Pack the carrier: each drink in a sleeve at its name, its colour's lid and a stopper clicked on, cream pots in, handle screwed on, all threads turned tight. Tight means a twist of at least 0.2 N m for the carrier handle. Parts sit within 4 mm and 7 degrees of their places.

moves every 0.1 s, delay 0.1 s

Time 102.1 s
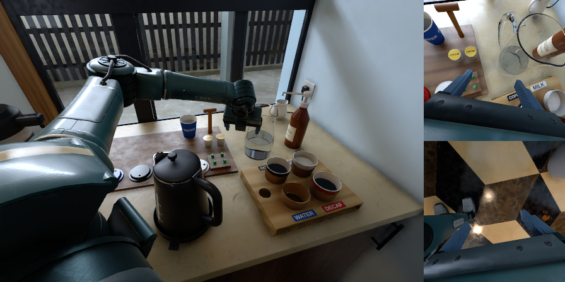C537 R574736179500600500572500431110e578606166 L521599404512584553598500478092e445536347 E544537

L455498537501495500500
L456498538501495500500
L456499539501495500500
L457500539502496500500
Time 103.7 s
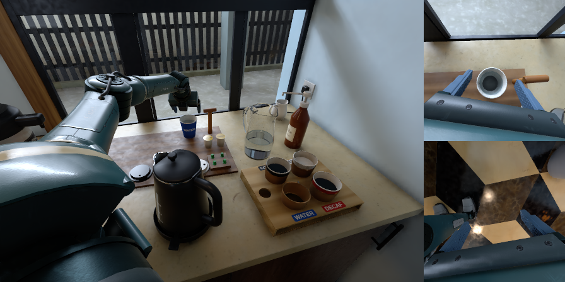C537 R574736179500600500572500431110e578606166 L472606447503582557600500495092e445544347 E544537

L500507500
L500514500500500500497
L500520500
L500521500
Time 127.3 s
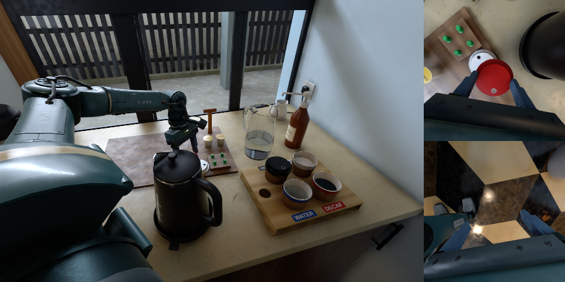C537 R574736179500600500572500431110e578606167 L483618385515599492451500413071e425542340 E544537

L553484492500469500497e522493511
Re499500498 L553485490500469499497e525491511
L553486490500468499497
L552487488499468500497
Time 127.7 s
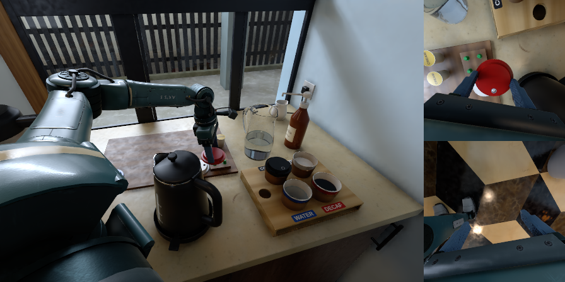C537 R574736179500600500572500431110e578606166 L506612382517599499494500400071e436539344 E544537

L552487486500468500497
L551488483500468500497
L551488482500467499497
L550489481500467499497e544488504
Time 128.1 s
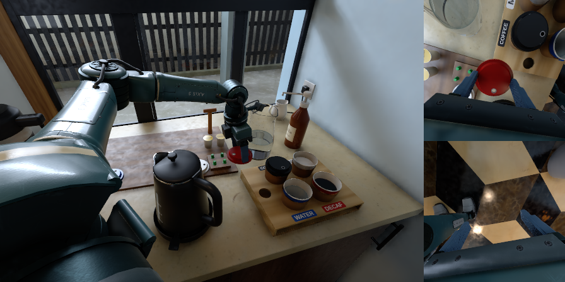C537 R574736179500600500572500431110e578606166 L528606376515599507539500408071e452536348 E544537

L549490481499467500497e547487501
L549490480499467500497e551490498
L549491478500467500497e553495495
L549492478500467500497e554495490
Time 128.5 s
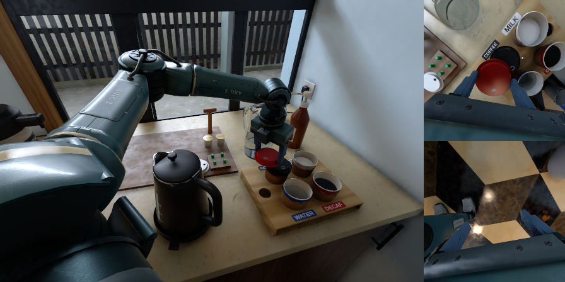C537 R574736179500600500572500431110e578606166 L552602366510599514581500441071e473532348 E544537

L548493477500467500497
L548494477500467500497
L547496476500468499497
L542502479500471499497
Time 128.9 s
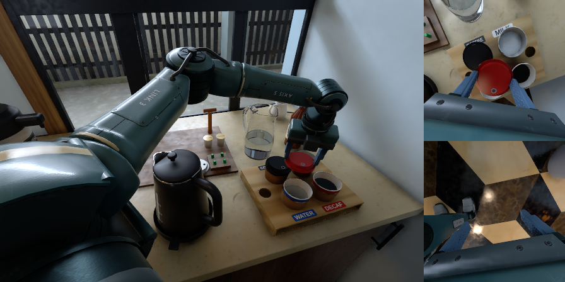C537 R574736179500600500572500431110e578606166 L570599358503599517598501480071e497531340 E544537

L536507482500476500497
L523511489500484500497
L511512495500492500497
L503508499500497499497
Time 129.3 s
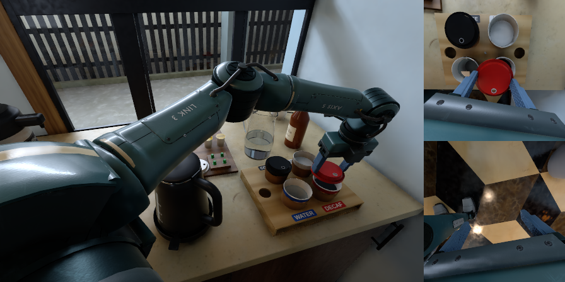C537 R574736179500600500572500431110e578606166 L583603351497599517599501511071e510535332 E544537

L501503500500500499497
hold
L500500500500500500500
hold
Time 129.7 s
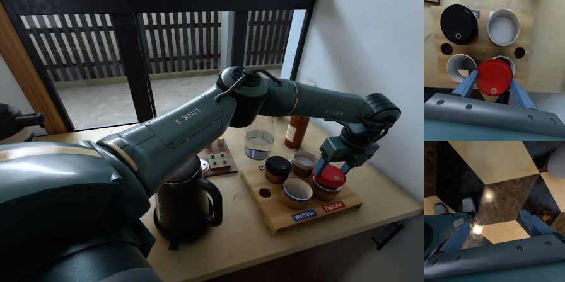C537 R574736179500600500572500431110e578606166 L583604351498599517599500512071e511536332 E544537

hold
L504502504
L507504508
L509508509500501501497
L508512508501501501497
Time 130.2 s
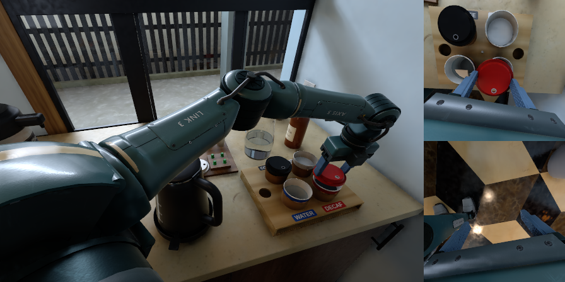C537 R574736179500600500572500431110e578606166 L585605353498599517599500512071e514538329 E544537

L506515505501500500497
L502516503500500500497
L500516502500500500497
L501517500500500500497
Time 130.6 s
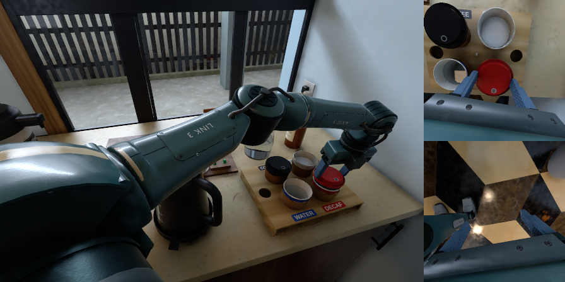C537 R574736179500600500572500431110e578606166 L587612355497599517599501511071e517543326 E544537

L501516500500500500497
L500516499500500500497
L499517501500500500497
L498517501
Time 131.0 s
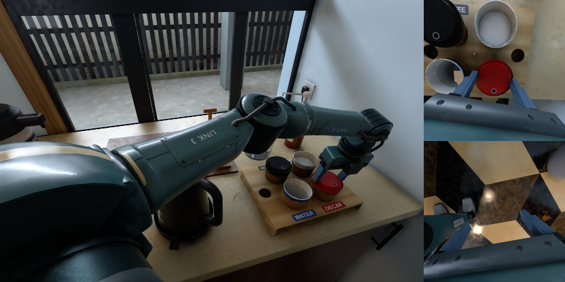C536 R574736179500600500572500431110e578606167 L588615356498598518599500511072e518545325 E544537

L498517501
hold
hold
L498511501
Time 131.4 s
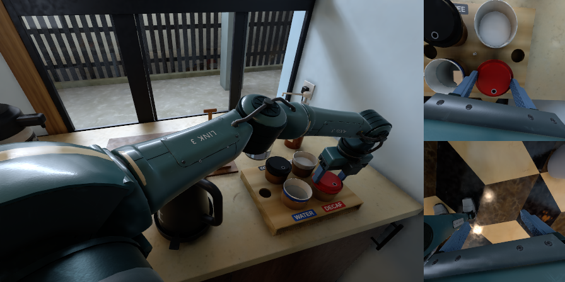C536 R574736180500600500572500431110e578606167 L588615356498598517599500511072e519545325 E544537

L498506501500500501510
L498503501
L498501501
hold
